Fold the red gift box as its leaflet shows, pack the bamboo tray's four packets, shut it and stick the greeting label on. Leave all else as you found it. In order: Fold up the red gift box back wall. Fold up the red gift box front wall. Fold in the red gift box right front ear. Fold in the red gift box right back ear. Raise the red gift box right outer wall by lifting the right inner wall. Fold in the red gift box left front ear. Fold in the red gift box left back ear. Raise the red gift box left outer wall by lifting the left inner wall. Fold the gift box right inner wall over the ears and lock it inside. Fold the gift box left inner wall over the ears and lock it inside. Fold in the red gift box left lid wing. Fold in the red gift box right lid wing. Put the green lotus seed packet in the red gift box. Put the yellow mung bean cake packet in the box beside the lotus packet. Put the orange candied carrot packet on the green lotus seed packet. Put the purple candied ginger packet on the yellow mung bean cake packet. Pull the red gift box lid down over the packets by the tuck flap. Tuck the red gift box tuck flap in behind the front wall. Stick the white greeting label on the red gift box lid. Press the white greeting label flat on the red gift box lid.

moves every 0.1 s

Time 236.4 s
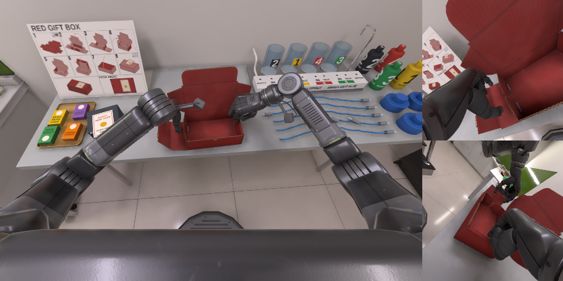C559 R520633348475596511404476489000t521544581i517548625m506544575r490540566l478538560e589606282 L465629343504600499514499401038t515490624i515417625m506456574r490460566l479461560e402608281 E500558

R500482499500503500500
R502483498499517501500e516499488
R504487496498534502500
R506493495497546503500
R505495495497551504500e514516463
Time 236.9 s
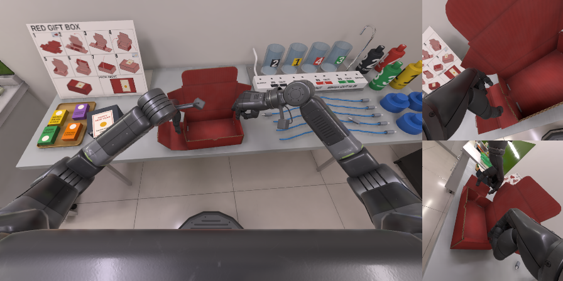C559 R522628348480596519409475534000t521544581i517548625m506544575r490540566l478538560e596606274 L465629343504600499514499401038t515490624i515417625m506456574r490460566l479461560e402608281 E500558

R503497497498551505500e497524467
R501499500498551505500
R500502502498552507500
R501506504497553509500
R501507502497542508500
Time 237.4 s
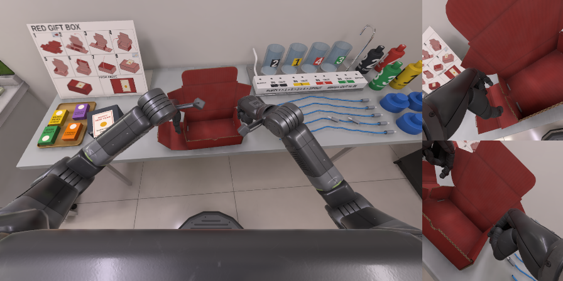C559 R523628349489595528469470590000t521544581i517548625m506544575r490540566l478538560e585621260 L465629343504600499514499401038t515490624i515417625m506456574r490460566l479461560e402608281 E500558

R501504501498523504500
hold
hold
hold
hold
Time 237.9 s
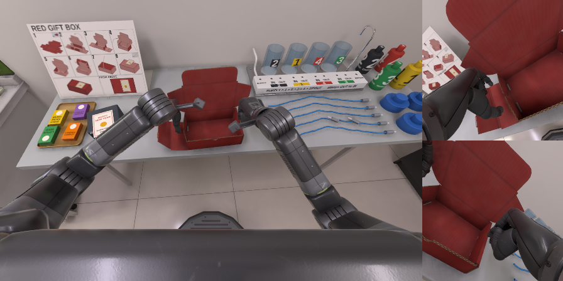C559 R523629349491595528481470594000t521544581i517548625m506544575r490540566l478538560e578625258 L465629343504600499514499401038t515490624i515417625m506456574r490460566l479461560e402608281 E500558

hold
R499500499
R499500500
R500500500
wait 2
R501502500
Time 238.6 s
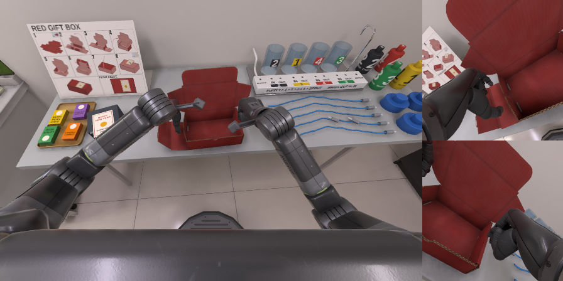C559 R523630349491596528481471594000t521544581i517548625m506544575r490540566l478538560e578625258 L465629343504600499514499401038t515490624i515417625m506456574r490460566l479461560e402608281 E500558

R501505500
R501507500
R500507500
R500507500
R500507500
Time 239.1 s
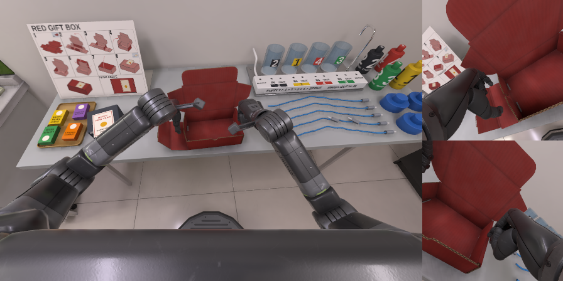C559 R523632350491595529481470593000t521544581i517547624m506544575r490540566l478538560e578626257 L465629343504600499514499401038t515490624i515417625m506456574r490460566l479461560e402609281 E500558

R500509500
R500511500
Ri500501500
hold
R500511500
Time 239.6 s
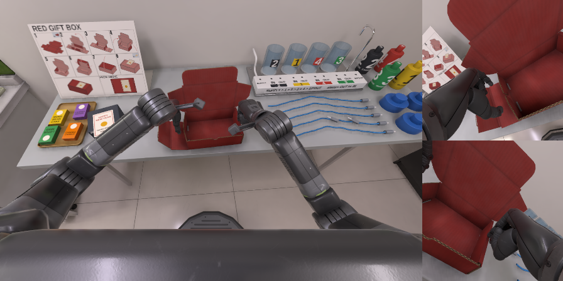C559 R523632350490595530481469593000t521544580i517547624m506544575r490540566l478538560e578626257 L465629343504600499514499401038t515490624i515417625m506456574r490460566l479461560e402609282 E500558

Ri500503501
Ri499503501
L500499501
hold
Ri499503501
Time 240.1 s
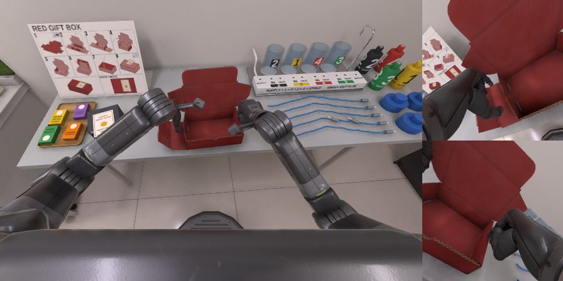C559 R523632350490595530481469593000t521544580i517547624m506544575r490540566l478538560e578626257 L465629343504600499514499401038t515490624i515417625m506456574r490460566l479461560e402609282 E500558

R501511500i499504501
R501512500
R501513500i499503501
R500514501
R500514500497500499500i499505501
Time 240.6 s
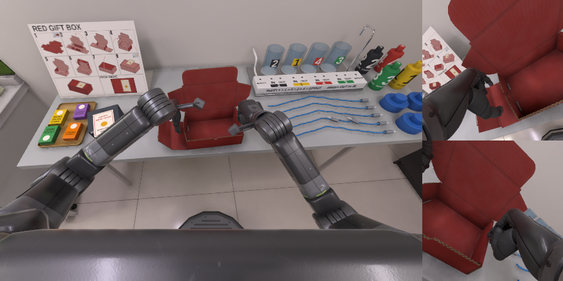C559 R523633351490595530481468593000t521544580i517547624m506544575r490540566l478538560e578626257 L465629343504600499514499401038t515490624i515417625m506456574r490460566l479461560e402609282 E500558

Ri499504501
hold
hold
R501511501
R501509501
R501506501i499504501
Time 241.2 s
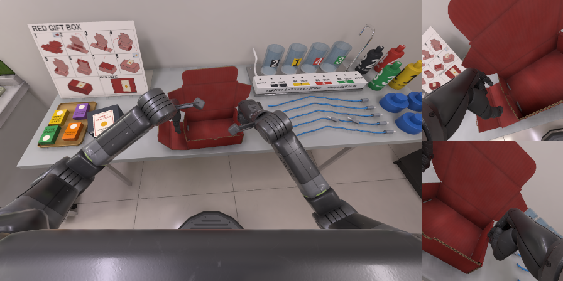C559 R523633350490595529481469593000t521544580i517547624m506544575r490540566l478538560e578626257 L465629343504600499514499401038t515490624i515417625m506456574r490460566l479461560e402608282 E500558

R501504501
R500503500i499505501
R500503500
hold
hold
R500504500 L497504500502508508500t500495500i500506500
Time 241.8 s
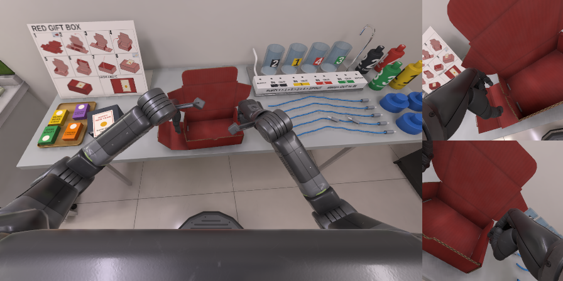C559 R523633350491595528481470594000t521544580i517547624m506544575r490540566l478538560e578626257 L465629343504600499514499401038t515490624i515417625m506456574r490460566l479461560e402608281 E500558

R500505500i499506501 L495508499504516515500t500489500i500511500
R500506500i499506501 L495514498506520518500t500489500i500512500
R500507500 L498517498506520517500t500490500i500505500
Ri499507501 L502519499506519516500t500498500i500505500e493495499
Ri499508502 L506517500506517515500t500498500e497496502
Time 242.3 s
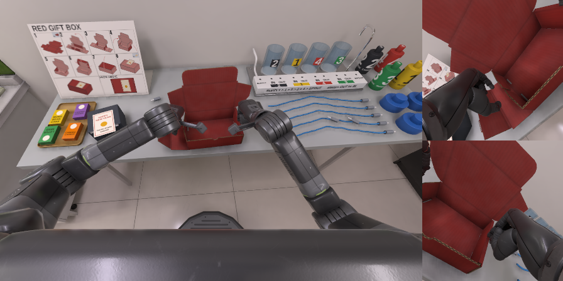C559 R523633350491595529481470593000t521544580i517547624m506544575r490540566l478538560e578626258 L463636343479597511483507402020t515478624i515428625m506456574r490460566l479461560e398606281 E500558

L511512501505513511500t500499499i501504499
Ri499509502 L515508501503509508500t501486497i502514497m500500498r500500498l500500498
L519503503501505504500t500499500i500502500m499500500r500501500l500500499
Ri498510502 L521502503t501491498i501509498m500500499r500500499l500500499
L519500504t500505502i499492502m500500501r500500501l500500501
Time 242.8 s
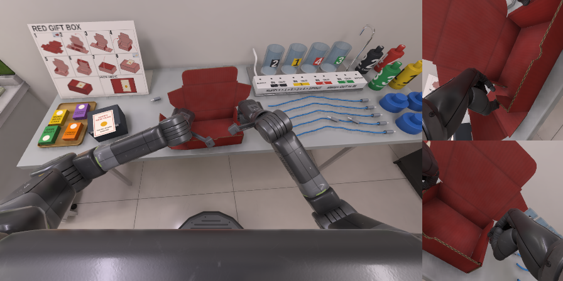C559 R523633350491595529481470593000t521544580i517548624m506544575r490540566l478538560e578626258 L469639344469593519469509405010t515472623i516436624m506457573r490460565l478461559e403607284 E500558

Ri498510502 L516500503t500504501i499494501
Ri498512502 L510500502t499507502i498491502
Li499495501
Ri498512503 Lt500503500
Ri498512502 Lt500502500i500498500
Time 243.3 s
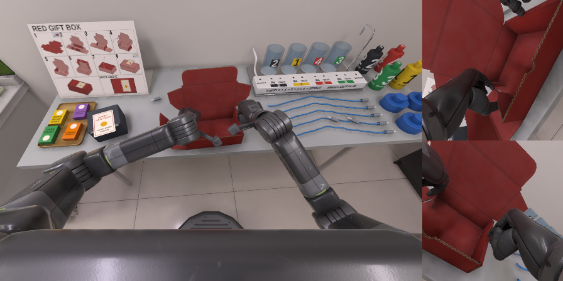C559 R523633350490595529481470593000t521544580i517550625m506544575r490540566l478538560e578626258 L474639344469593519469509405019t515477625i515430626m506456574r490460566l478461560e407608286 E500558

Ri498511502
Lt501499500
Ri499507501
Ri499506501 L500501503t501498500i500500499
hold
Ri499505501 L500501503
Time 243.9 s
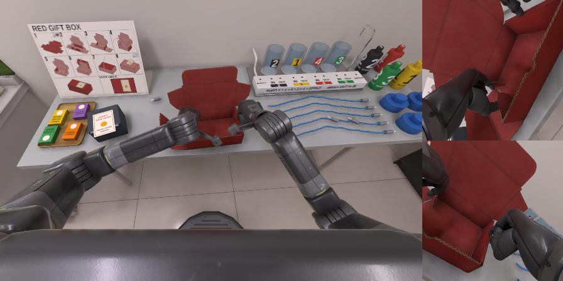C559 R523633350491595529481470593000t521544580i516553626m506544575r490540566l478538560e578626257 L474639344470593519469509405018t515476625i515430625m506456574r490460566l478461560e407608286 E500558

Lt500497499i500501500
Ri499504501 Lt501493499i501505500m500500499r500500499l501500499
Ri499503500 Lt501489498i501509499m500500497r500500497l501500497
hold
Ri500502500 Lt500496499m500500497r500500497
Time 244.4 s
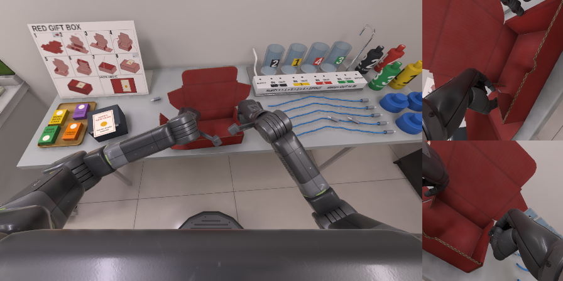C559 R523633350491595529481470593000t521544580i516552626m506544575r490540566l478538560e578626257 L474639345470593519469509405005t516467623i516438624m506456572r490460564l479461557e407608286 E500558

Lt500502500i500499500m500500497r500500497l500500498
Lt499505501i499496501m500500497l500500498
L499500500t500505501m500500497r500499498
Ri499503500 L495500501l500499499
L490500501500499500500t500502500i499497500
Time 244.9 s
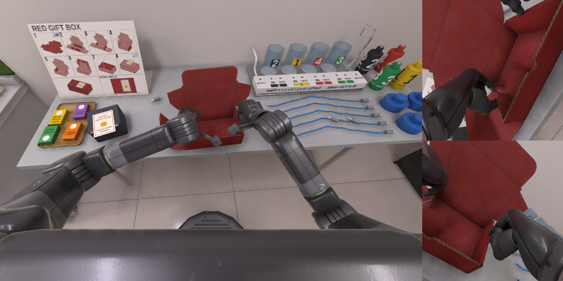C559 R523633350490595529481470593000t521544580i517552626m506544575r490540566l478538560e578626257 L473639344469593519469509405009t515471624i516437624m507456567r490459561l479460555e406607286 E500558

L487499500t500502500i500497500m500500501r500499501l500500501
Ri500502500 L487497499t500502501m500500502
L487495499499500498500t500504501i500496501m500500506r500501505l500501504
L489490499499500496500l500501504
L490483500498501494500m500500505e484490498
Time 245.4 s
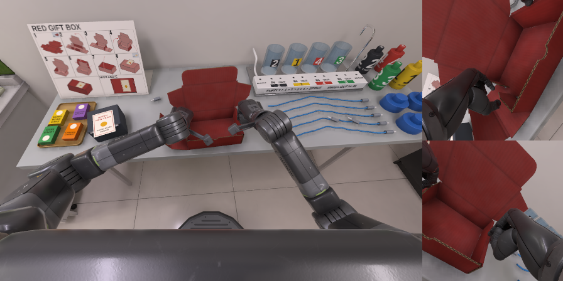C559 R523633350491595529481470593000t521544580i517551625m506544575r490540566l478538560e578626257 L467638344472594518470509405015t515474624i515432625m507457572r490460564l478461558e401606283 E500558

L489474497497501490500e479486496
L485465490496501486500r500500501e470484490
L479464485496501481500e461482479
Ri499502500 L471470484495502478500
L464480488494502475500
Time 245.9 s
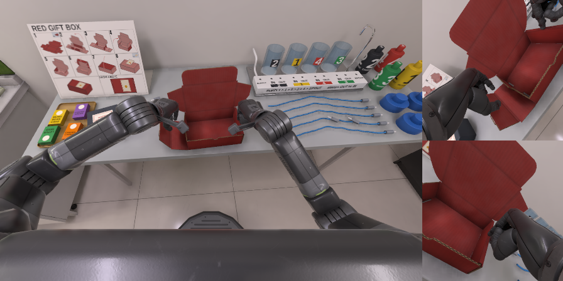C559 R523633350490595529481470593000t521544580i517551625m506544575r490540566l478538560e578626257 L459623339497599513470511405016t515475624i515431625m507457574r490460566l478461559e385598276 E500558

L459491492493502474500
L458502495493501473500
L460513496494501473500
L465524497495500474500
L471534499495500478500
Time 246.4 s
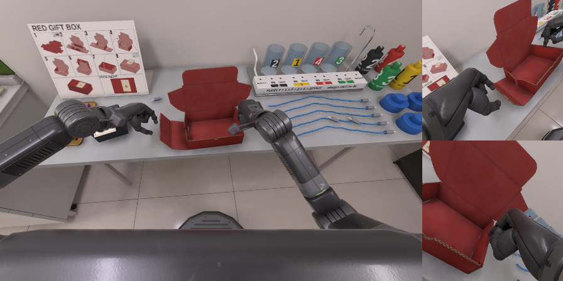C559 R524633350491595529481470593000t521544580i517551625m506544575r490540566l478538560e578626257 L442626335539592501473513405016t515475624i515431625m507457574r490460566l478461559e365583252 E500558

L480533501497500484500
L491520501498500491500
Ri500501500
L502499500500500500500
L502499500
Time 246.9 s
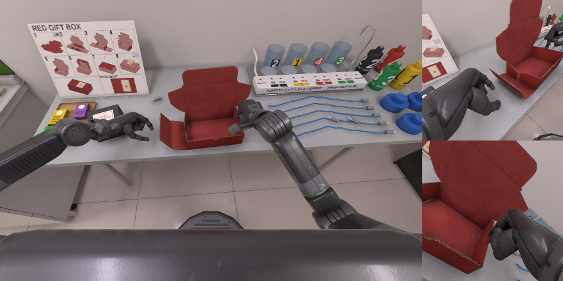C559 R524633350491595529481470593000t521544580i517551625m506544575r490540566l478538560e578626257 L437634335553585499475514404016t515475624i515431625m507457574r490460566l478461559e364582249 E500558

hold
hold
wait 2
Ri500501500 L502498500
hold
hold
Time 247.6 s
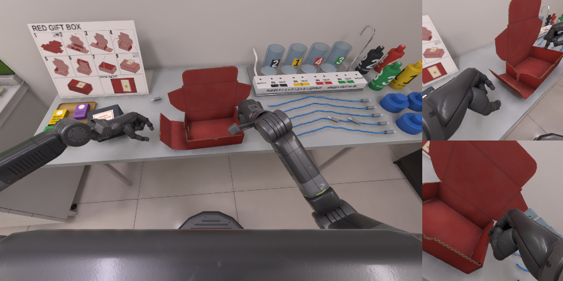C559 R524633350491595529481470593000t521544580i517551625m506544575r490540566l478538560e578626257 L437634335553585499475514404016t515475624i515431625m507457574r490460566l478461559e364582248 E500558

hold
L511511502499500498500
Ri499500500 L520521503499500497500
L525525503499501497500
L521520503
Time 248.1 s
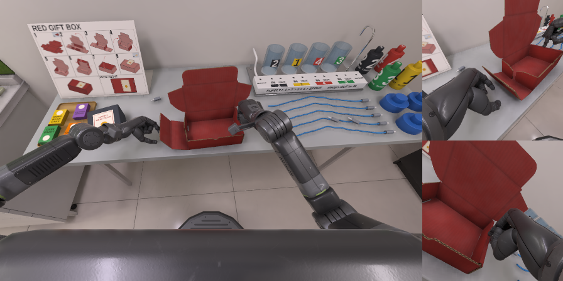C559 R524633350491595529481470593000t521544580i517551626m506544575r490540566l478538560e578626257 L444641336555583497475514404016t515475624i515431625m507457574r490460566l478461559e367588250 E500558

Ri500498499 L519515503
L517511503
L513503503
Ri500498499 L509494502
Ri500498499 L508488501502500502500
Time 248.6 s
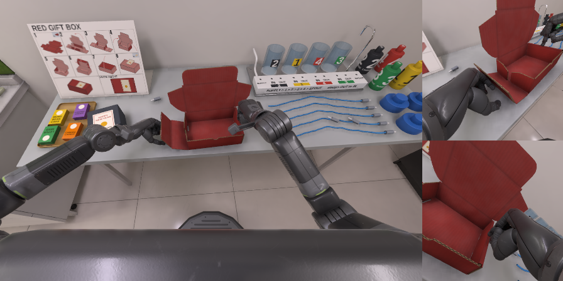C559 R524633350491595529481470593000t521544580i517550625m506544575r490540566l478538560e578626257 L450643337555583498475514404016t515475624i515431625m507457574r490460566l478461559e371594253 E500558

L509486500503500503500
L511485501504502505500
Ri500499499 L511485502504504506500
Ri500500499 L511485503505508507500
L511487502505510507500
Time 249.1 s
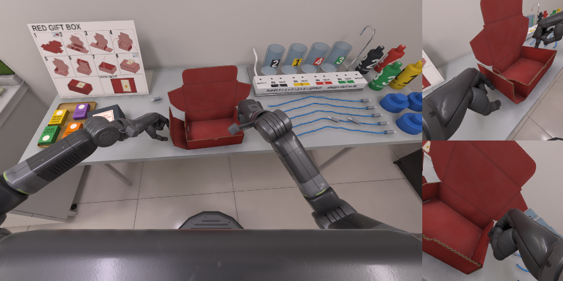C559 R523633350491595529481470593000t521544580i517550625m506544575r490540566l478538560e578626257 L454637337547588500467518408016t515475624i515431625m507457574r490460566l478461559e372595255 E500558

L513487502507512507500
L513489502508512508500i499500500
Ri500501500 L509492502506508506500
hold
Li500499500
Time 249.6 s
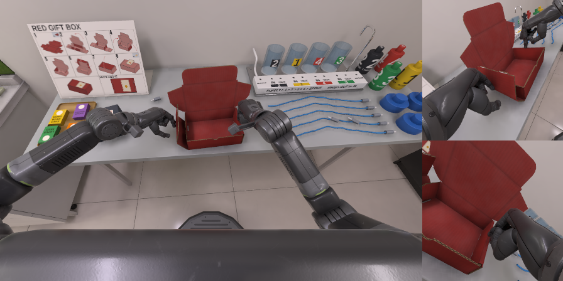C559 R523633350491595529481470593000t521544580i517550625m506544575r490540566l478538560e578626257 L457633338539592503453522415016t515475624i515431625m507457574r490460566l478461559e373594260 E500558

hold
hold
Ri499501500 L505498501503505503500
Ri499502500 L508497502507510507500
L511495503510515510500
L512495503512517511500
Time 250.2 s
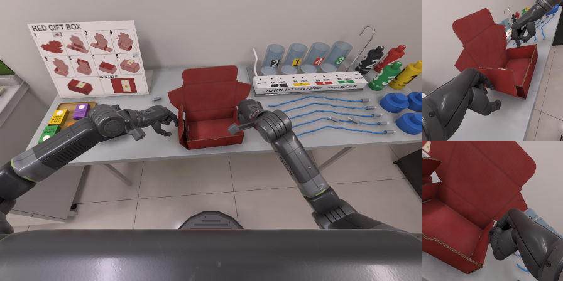C559 R523633350491595529481470593000t521544580i517550625m506544575r490540566l478538560e578626257 L460632339532595507440525425016t515475624i515431625m507457574r490460566l478461559e374594262 E500558

L513495504515520512500i500499501
L513496504518521510500
Ri499502500 L514498504521523506500
L513502504522524501500e499493506
L513504505520525497500e502498506
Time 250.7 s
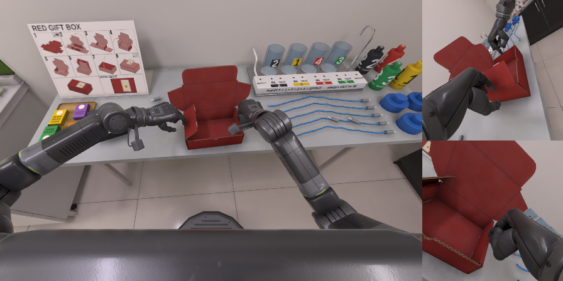C559 R523633350491595529481470593000t521544580i517550625m506544575r490540566l478538560e578626257 L465632341528592527415537463016t515475624i515431626m507457574r490460566l478461559e375592267 E500558

Ri499502500 L511506507518524495500
Ri499502500 L514506507513518495500i500498500
Ri499503500 L517506505509511497500
L518507503505505501500i500497500
L518508502503501504500
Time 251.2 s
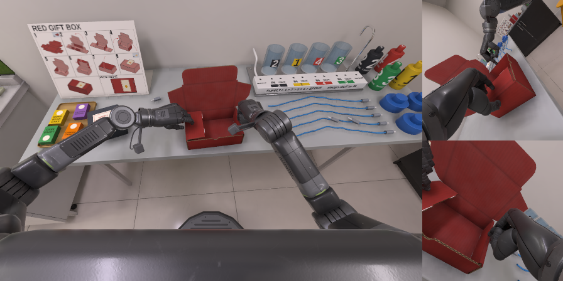C559 R523633350491595529481470593000t521544580i517550625m506544575r490540566l478538560e578626257 L472634344539585535411545489017t515475624i515430626m507457574r490460566l478461559e380597270 E500558

L515509502501499506500
L512512501500499508500
L507514500498500514500
L504513499497501520500t502495500
L502510500496501524500t502493499i500501499
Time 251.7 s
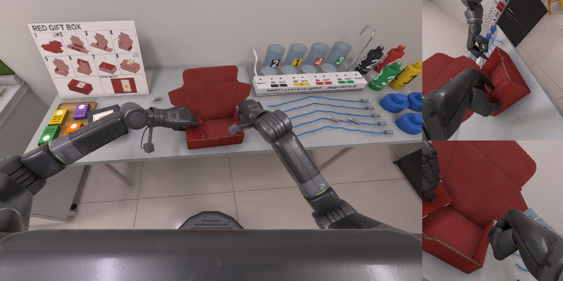C559 R524633350491595529481470593000t521544580i517551625m506544575r490540566l478538560e578626257 L475639344519592534404525489021t514479625i515429626m507457574r490460566l478461559e383595276 E500558

L503507500496500524500t502493499
L504505501496499525500t502494499i500502500
L504505501496499526500t502495499
L504505501497500526500t503495499e526491530
L503506501497500525500e527491529
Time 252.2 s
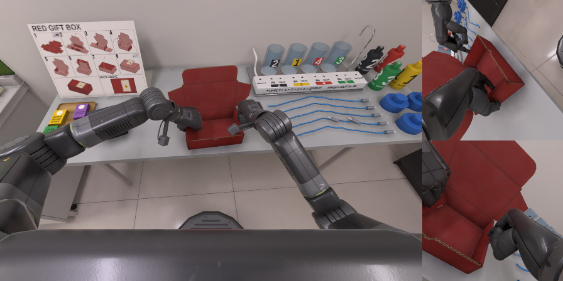C559 R523633350491595529481470593000t521544580i517550625m506544575r490540566l478538560e578626257 L474642344481594530402484488018t515476624i515430625m507457574r490460566l478461559e393592289 E500558

L502505500497499519500i501502500
L501504500498499510500t502495500
Ri499503500
hold
Li500501500
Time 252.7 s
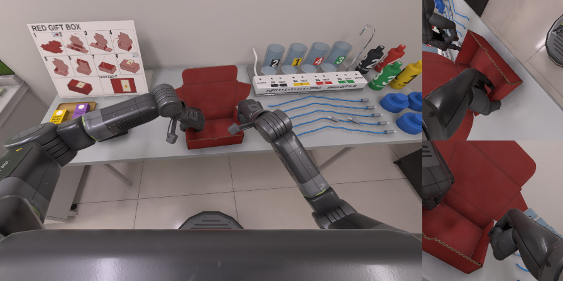C559 R523633350491595529481470593000t521544580i517550625m506544575r490540566l478538560e578626257 L474642344469591528405471488017t516476625i515431625m507457574r490460566l478461559e398590295 E500558

hold
Lt500490498i500508499
L501501500500500501500t501477493i503521494m500500497r500500498l501499498
Ri499504500 L501501500500500502500t503465486i505532487r500500497
L501500500t504462484i506531485m500500497l501499497
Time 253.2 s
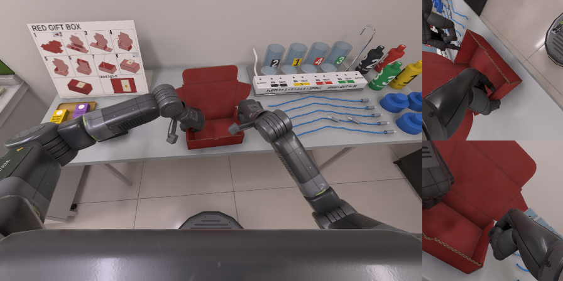C559 R524633350491595529481470593000t521544580i517550625m506544575r490540566l478538560e578626257 L474642344468590528405470488010t516473624i516438624m507457572r490460564l479460558e399589295 E500558

L500499499t504462483i505529486m500500497r500500497
L500499499i505527487m500500497r500500497l500500498
L501498499i504523489m500500497l500500498
L500498500t503468485i504521490m500500497r500500497l500500498
L499498500
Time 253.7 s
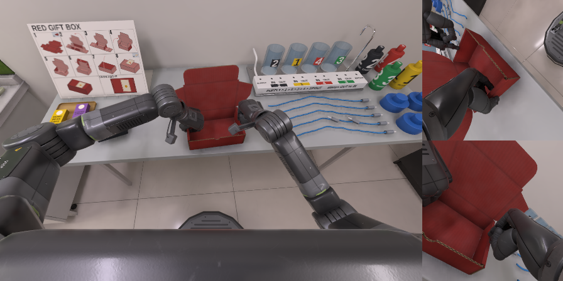C559 R524633350491595529481470593000t521544580i517551625m506544575r490540566l478538560e578626257 L473642344468590528405470488000t517464622i517445622m507457567r491460560l479460554e398589295 E500558

L499498500500500499500m500500497r500500497l500499498
Lt503470485i504523487m500500497l500499498
L499499500
Lm500499498r499499499l500499498
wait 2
Li504524487m500499499r500499499
hold
L499499500
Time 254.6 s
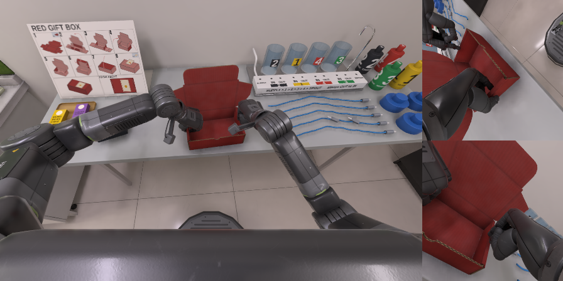C559 R523633350491595529481470593000t521544580i517551625m506544575r490540566l478538560e578626257 L473642344469591528405471488000t517463622i517444623m507455563r490459557l478458551e397589294 E500558

L498499500r500498499
L498499500500500500500
hold
L499500500
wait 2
Ri499503500 L499502500
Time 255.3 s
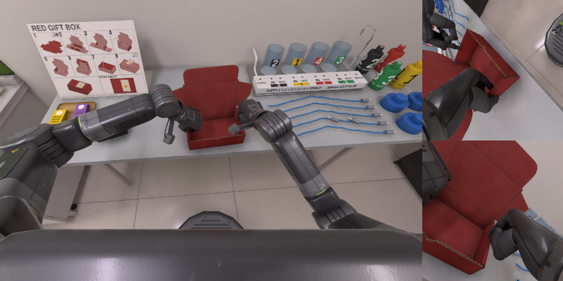C559 R523633350491595529481470593000t521544580i517551625m506544575r490540566l478538560e578626257 L472642344469591528405471488000t517462622i517444623m507455563r490457556l478458551e396589294 E500558

L499504500
L499505500
L499508500
L499509500
Ri500502500 L498510500
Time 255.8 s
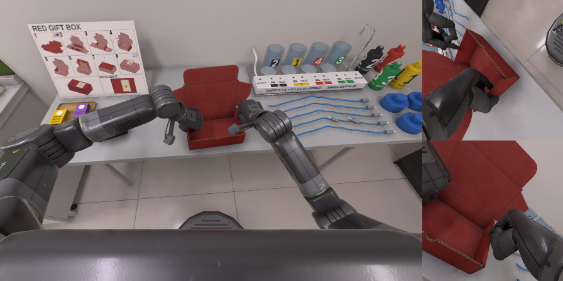C559 R523633350491595529481470593000t521544580i517552626m506544575r490540566l478538560e578626258 L473642344469591529405472488000t516463622i517445622m507455563r490457556l478458551e397590294 E500558

L498510500
Ri500501500 L498510500
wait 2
L498510499499499497500t503473487i504523489
Ri500500499 L497510499499499494500t502476489i503520491
L497510499500499491500t502478490i503517492
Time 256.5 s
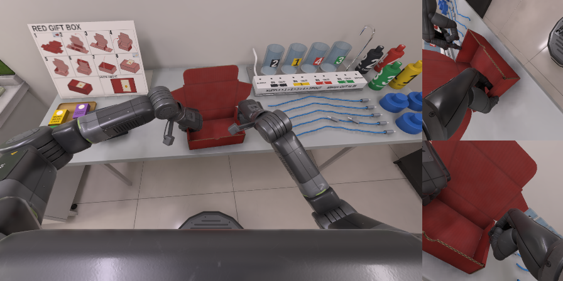C559 R523633350491595529481470593000t521544580i517552626m506544575r490540566l478538560e578626258 L473643344473592529404476487000t516464622i517445622m507455563r490457556l478458551e395590293 E500558

L497510499500500491500t503479491i503515493
L497510499500500490500t502480493i502514494
L497511499500500490500t502481493i502513495
L497512499500500491500t502482493
Ri500500499 L497513499500500493500i502512495
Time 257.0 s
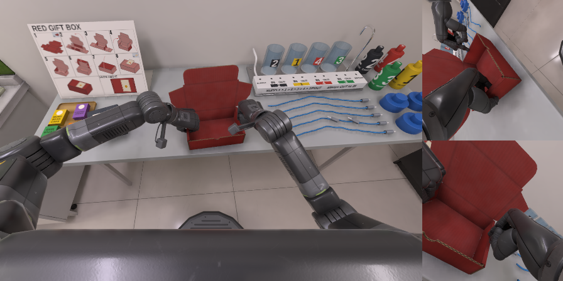C559 R523633350491595529481470593000t521544580i517551625m506544575r490540566l478538560e578626258 L473643344488594531401492487000t515465623i517446622m507454562r490457556l478458551e390592287 E500558

L497513499500500494500
Ri500499499 L496514499500500495500t503481493i502510495
Li502510496
Ri500499499 Lt503481493
hold
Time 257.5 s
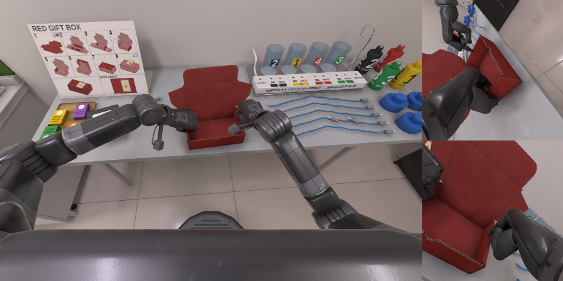C559 R523633351491595529481469593000t521544580i517551625m506544575r490540566l478538560e578626258 L473643345494594532401498486001t515466623i517447622m507453562r490457556l478458551e388593285 E500558

hold
L497515499t501490497i501505498m500501501
Lt500500501i500500499m500500501
L497515499498500500500t500499500i500501500
L497514499498500502500i499500500m500500501
L497514499498500503500t500497499i500500501
L497513499498500503500m500500502
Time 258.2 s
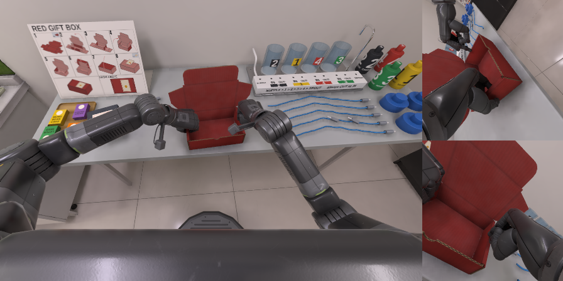C559 R523633350491595529481470593000t521544580i517550625m506544575r490540566l478538560e578626258 L473644345492595531401496486004t514469624i517447622m506453560r490457556l478458551e389593286 E500558

Li500499500m500500502r500500501l500500501
L496512498499500501500t501497499m500500503
Lt501496499
Lt501500500i498491503m500503515r500503509l501503508
Ri500501500 Lt501494499i499497501m500503514
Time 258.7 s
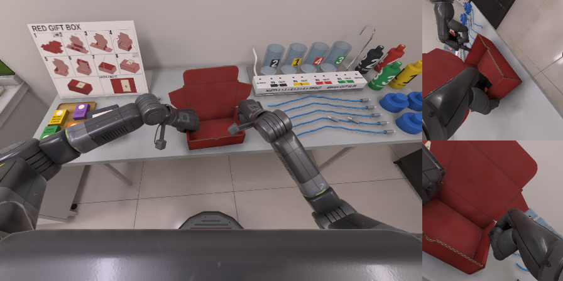C559 R523633350491595529481470593000t521544580i517550625m506544575r490540566l478538560e578626258 L473644344491594531401495487005t514469624i516442624m506456561r490459561l479460555e389593286 E500558

Lt502487497i501505499m500502511r500501505l501501504
Ri500501500 Lt502482495i502514495m500499506r500499497l500499498
Ri500501500 L497515500t502484495i502511496m500499503r500500497l501500497
Lt500502501i498490503m500500513r500500502l500500502
L497515499i498488504m500501515r500499503l500500502
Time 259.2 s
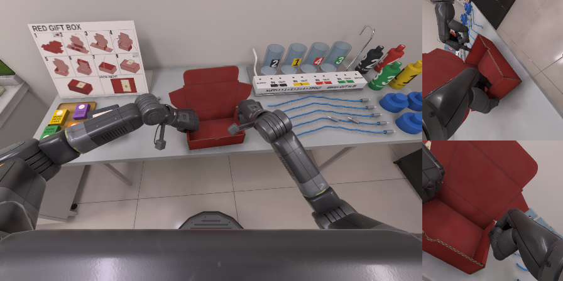C559 R523633351491595529481470593000t521544580i517550625m506544575r490540566l478538560e578626258 L473643345491594532401495487003t515468624i516444624m507456562r490460563l479461557e389593286 E500558

Ri500502500 Lt500502501i497486504m500501517r500499503l500500502
Li499496501m499499518r500500502l500500502
Li500501499m499497518
L497517500m499495516
L497515500t500499500m500495519
Ri499501500 L498509500498500500500i500501500m500494518
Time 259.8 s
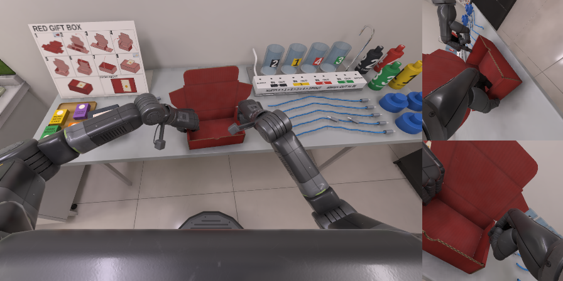C558 R523633351491595529481470593000t521544580i517551625m506544575r490540566l478538560e578626258 L473643345492594532401496487007t515469625i515437625m506458566r490459566l479461560e389593287 E500558

L498504500m499494520
L499500501498500499500
L500499502m499494516
hold
Ri499503500 L501498500m500501500
